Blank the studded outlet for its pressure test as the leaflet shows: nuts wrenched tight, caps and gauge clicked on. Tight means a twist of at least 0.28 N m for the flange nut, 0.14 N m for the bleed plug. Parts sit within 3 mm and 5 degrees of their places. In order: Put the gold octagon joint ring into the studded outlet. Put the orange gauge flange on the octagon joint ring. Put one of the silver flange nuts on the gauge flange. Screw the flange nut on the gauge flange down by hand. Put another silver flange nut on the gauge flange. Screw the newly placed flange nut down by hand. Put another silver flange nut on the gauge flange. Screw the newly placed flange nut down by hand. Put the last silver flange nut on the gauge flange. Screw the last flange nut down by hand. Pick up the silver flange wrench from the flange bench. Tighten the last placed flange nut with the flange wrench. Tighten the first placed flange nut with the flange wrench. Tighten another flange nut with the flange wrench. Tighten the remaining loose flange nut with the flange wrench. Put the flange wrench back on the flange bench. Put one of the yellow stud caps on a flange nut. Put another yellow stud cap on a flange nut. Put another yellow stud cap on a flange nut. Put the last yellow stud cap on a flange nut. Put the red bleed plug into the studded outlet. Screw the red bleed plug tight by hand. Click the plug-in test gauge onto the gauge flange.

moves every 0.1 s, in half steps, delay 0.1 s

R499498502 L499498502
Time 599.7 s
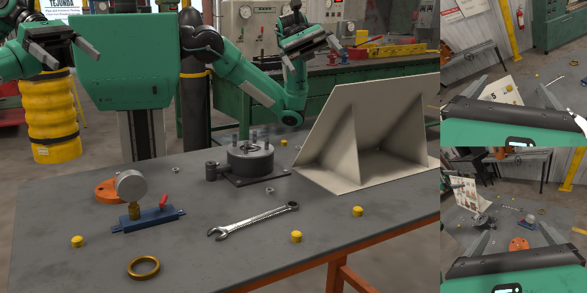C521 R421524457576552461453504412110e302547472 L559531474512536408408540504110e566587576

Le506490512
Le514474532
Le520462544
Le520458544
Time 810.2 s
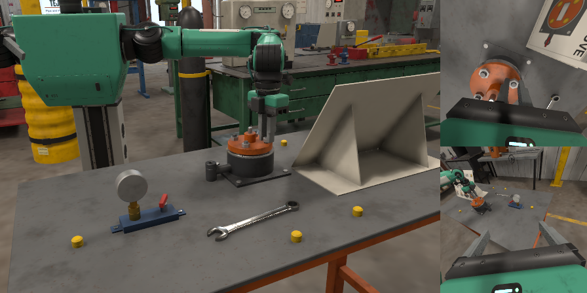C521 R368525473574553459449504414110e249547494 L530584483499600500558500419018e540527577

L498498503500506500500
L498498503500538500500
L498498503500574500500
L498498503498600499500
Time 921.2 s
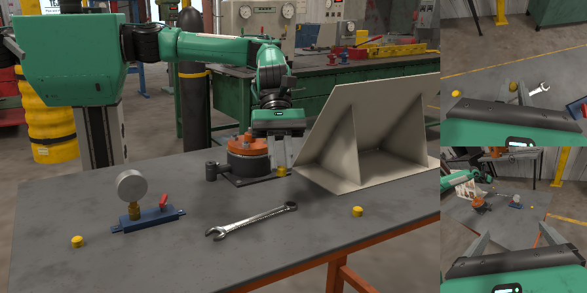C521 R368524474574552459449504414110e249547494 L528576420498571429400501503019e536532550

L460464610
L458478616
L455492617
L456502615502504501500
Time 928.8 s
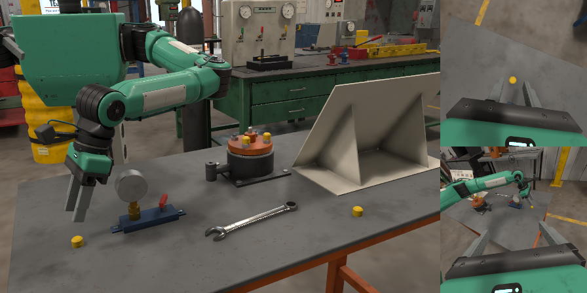C521 R367524474574552459449504414110e249547494 L427592403470593478442500581042e494541494

L497516501
L494532498
L491542499
L491538496
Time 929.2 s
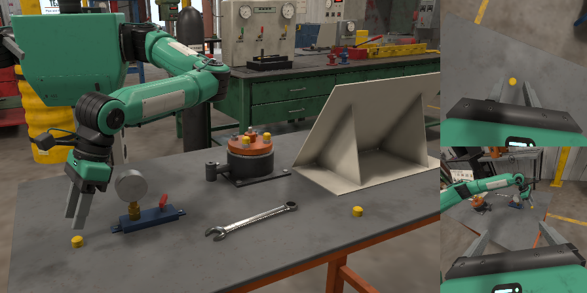C521 R367525474574552459449504414110e249547494 L426596402470593478442500581042e493543494

L494534498
L496526499
L497522498500500500500
L496518499
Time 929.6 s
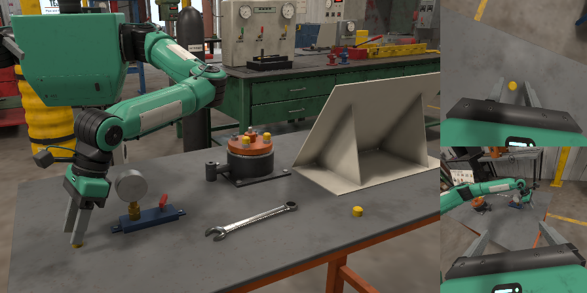C521 R367525474574552459449504414110e249547494 L425603401470593478441500581042e491547493

L497510501
hold
hold
L501498503
L501498503500500500460
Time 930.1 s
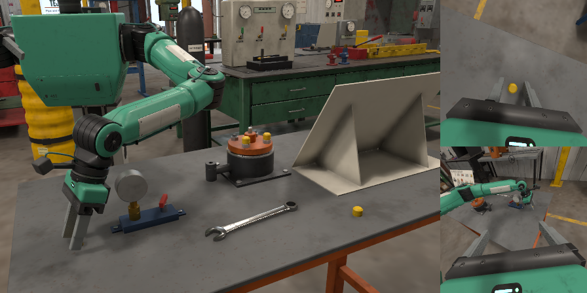C521 R367524474574552459449504414110e249547494 L424606401470593478442500581042e490548493

L501498503500500500460
L501498503500500500460
hold
L501494503
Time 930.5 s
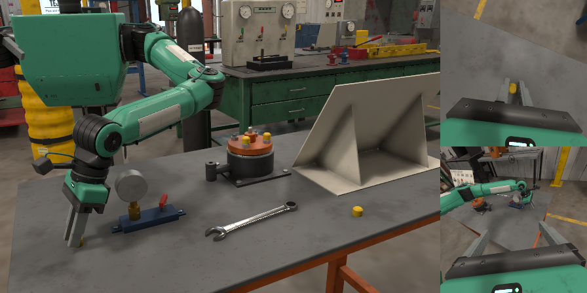C521 R367525474574552459449504414110e249547494 L424606401470593478442500581019e490548493

L501478503
L502456504
L504434505
L507418507
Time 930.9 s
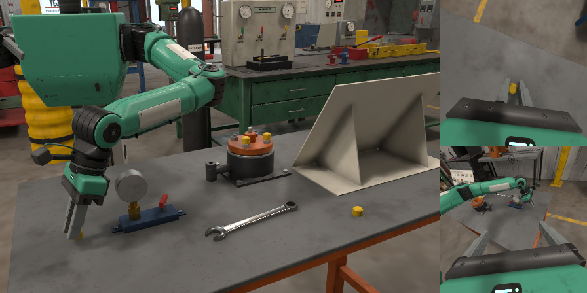C521 R367525473574552459449504414110e249547494 L425600401470593478442500581019e490546493

L509400511500498500500
L513384516
L524380526500498500500
L535388538502496501500
